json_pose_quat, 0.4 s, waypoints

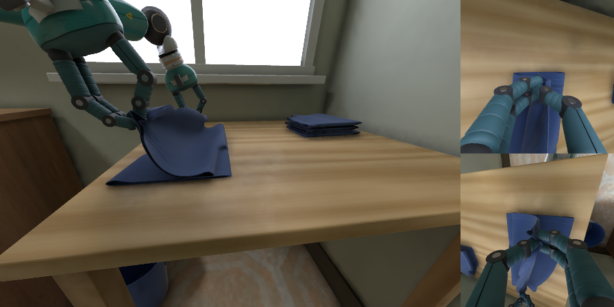R 370 206 871, 15 -31 -94, -38 86 -34, 0, tips 0 -5 141, 12 6 144, -12 7 144. L 660 241 831, 35 -23 -91, 26 -91 33, 0, tips 0 -2 142, 12 0 145, -12 3 144. Base. Head 13 23. Camera 181 21 908, 90 21 -38, 23 -97 0
{"right": {"position": [0.370, 0.206, 0.871], "rotation": [0.041, -0.203, 0.964, -0.168], "gripper": 0.000, "thumb": [0.000, -0.005, 0.141], "index": [0.012, 0.006, 0.144], "middle": [-0.012, 0.007, 0.144]}, "left": {"position": [0.660, 0.241, 0.831], "rotation": [0.144, 0.964, 0.161, 0.155], "gripper": 0.000, "thumb": [0.000, -0.002, 0.142], "index": [0.012, 0.000, 0.145], "middle": [-0.012, 0.003, 0.144]}, "base": [0.000, 0.000, 0.000], "head": [0.228, 0.395]}

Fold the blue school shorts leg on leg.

{"right": {"position": [0.369, 0.209, 0.867], "thumb": [0.000, 0.017, 0.127], "index": [0.012, -0.012, 0.134], "middle": [-0.012, -0.013, 0.134]}, "left": {"position": [0.660, 0.242, 0.829], "rotation": [0.146, 0.964, 0.161, 0.155], "thumb": [0.000, -0.010, 0.138], "index": [0.012, 0.009, 0.141], "middle": [-0.012, 0.009, 0.141]}}
